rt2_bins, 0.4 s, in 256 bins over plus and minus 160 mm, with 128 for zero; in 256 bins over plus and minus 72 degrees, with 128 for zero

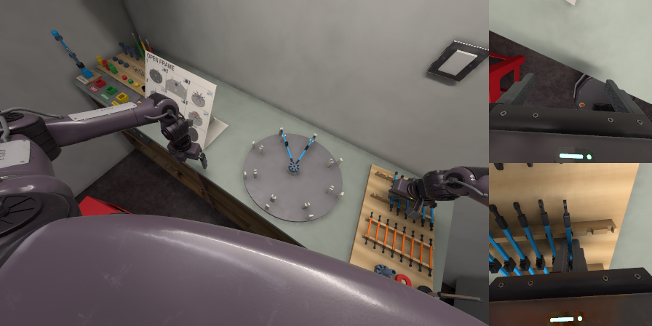R 514 -471 805, 25 -6 -97, 23 97 0, 5. L 436 332 828, 0 0 -100, 0 -100 0, 110. Base. Camera 121 17 1483, 49 13 -86, 26 -96 0

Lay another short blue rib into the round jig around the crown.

0 133 169 156 128 128 146 255 128 128 128 128 128 128 0 128 128 128
